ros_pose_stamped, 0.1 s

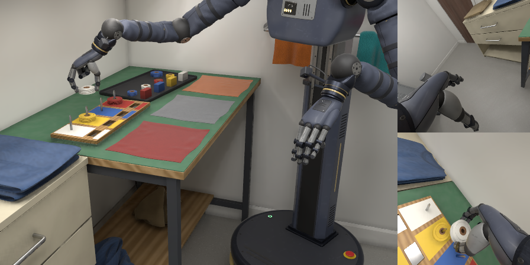R 593 -521 130, -1 1 -100, 76 -65 -1, 50, tips 14 12 124, 24 77 125, 6 77 125, -10 43 56, -22 42 51. L 454 287 114, 0 0 -100, -100 0 0, 96, tips 15 12 123, 21 -106 124, 4 -106 125, -13 -107 122, -28 -104 102. Base. Camera 1400 845 596, -65 -66 -38, -71 70 0
right_pose: {position: {x: 0.5927, y: -0.5215, z: 0.1304}, orientation: {x: -0.909, y: -0.416, z: 0.003, w: 0.005}}
right_gripper: {position: 0.0500}
right_thumb: {thumb_x: 0.0139, thumb_y: 0.0118, thumb_z: 0.1242}
right_index: {index_x: 0.0235, index_y: 0.0767, index_z: 0.1251}
right_middle: {middle_x: 0.0061, middle_y: 0.0769, middle_z: 0.1252}
right_ring: {ring_x: -0.0098, ring_y: 0.0432, ring_z: 0.0558}
right_little: {little_x: -0.0217, little_y: 0.0415, little_z: 0.0511}
left_pose: {position: {x: 0.4539, y: 0.2871, z: 0.1135}, orientation: {x: -0.707, y: 0.707, z: 0.000, w: 0.000}}
left_gripper: {position: 0.0960}
left_thumb: {thumb_x: 0.0150, thumb_y: 0.0120, thumb_z: 0.1231}
left_index: {index_x: 0.0211, index_y: -0.1057, index_z: 0.1242}
left_middle: {middle_x: 0.0040, middle_y: -0.1062, middle_z: 0.1253}
left_ring: {ring_x: -0.0126, ring_y: -0.1069, ring_z: 0.1215}
left_little: {little_x: -0.0282, little_y: -0.1044, little_z: 0.1022}
base: {forward: 0.0000, left: 0.0000, turn_left: 0.000}

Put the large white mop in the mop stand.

right_pose: {position: {x: 0.6348, y: -0.4960, z: 0.1305}, orientation: {x: -0.882, y: -0.471, z: 0.001, w: 0.001}}
right_gripper: {position: 0.0349}
right_thumb: {thumb_x: 0.0151, thumb_y: 0.0351, thumb_z: 0.1204}
right_index: {index_x: 0.0226, index_y: 0.0671, index_z: 0.1235}
right_middle: {middle_x: 0.0059, middle_y: 0.0640, middle_z: 0.1214}
right_ring: {ring_x: -0.0100, ring_y: 0.0426, ring_z: 0.0560}
right_little: {little_x: -0.0212, little_y: 0.0411, little_z: 0.0515}
left_pose: {position: {x: 0.4538, y: 0.2872, z: 0.1135}, orientation: {x: -0.707, y: 0.707, z: 0.000, w: 0.000}}
